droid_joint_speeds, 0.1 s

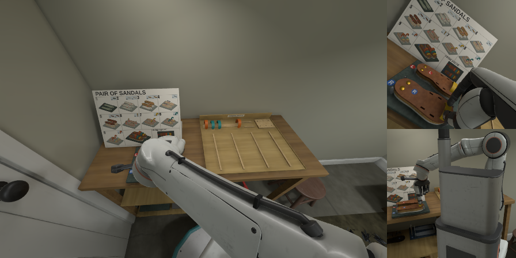R joints -91 -10 124 -53 51 56, 130 487 880, 1 3 -100, 69 72 3, 3, tips 21 49 176, 22 83 178, 9 62 105, -14 57 94, -30 55 85. Torso joints 319. Base. Head 43 46. Camera -2 211 1387, 51 47 -72, 68 -73 0

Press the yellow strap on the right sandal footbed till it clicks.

[0.00, 0.02, 0.02, -0.02, -0.03, 0.05, 1.00, 0.000, 0.000, 0.000, 0.000, 0.000, 0.000, 0.000, 0.000, -0.012, 0.000, 0.000, -0.010, 0.000, 0.000, 0.000, -0.002, 0.000, 0.000, 0.00, 0.00, 0.00]
